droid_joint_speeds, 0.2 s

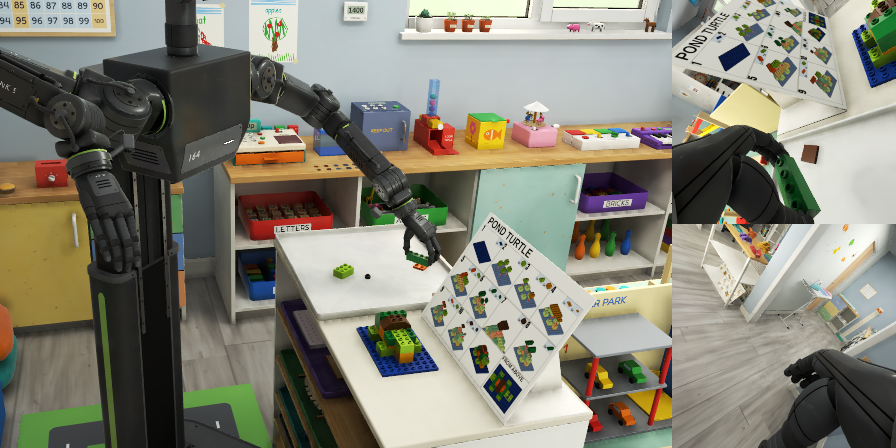R joints 55 139 -60 144 82 -44 47, 277 -441 421, -1 0 -100, 92 -39 0, 81, tips 13 -10 103, 18 89 104, 3 90 105, -11 90 102, -24 88 86. L joints 0 69 -32 96 37 -29 25, 442 434 96, 3 15 -99, -99 16 -1, 58, tips 13 -3 104, 20 -73 105, 5 -73 105, -8 -36 47, -18 -35 43. Torso joints 838. Base. Camera 1008 -1177 910, -41 82 -40, 88 47 5

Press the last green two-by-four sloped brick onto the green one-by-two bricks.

[0.00, 0.00, 0.00, 0.00, 0.00, 0.00, 0.00, 0.00, 0.000, 0.000, 0.000, 0.000, 0.000, 0.000, 0.000, 0.000, 0.000, 0.000, 0.000, 0.000, 0.000, 0.000, 0.000, 0.20, 0.19, -0.38, 0.19, 0.52, 0.27, -0.78, 0.47, -0.005, 0.031, 0.009, 0.004, -0.019, 0.005, 0.002, -0.019, 0.009, 0.000, 0.000, 0.000, 0.000, 0.000, 0.000, 0.000, 0.000, 0.000, 0.00]
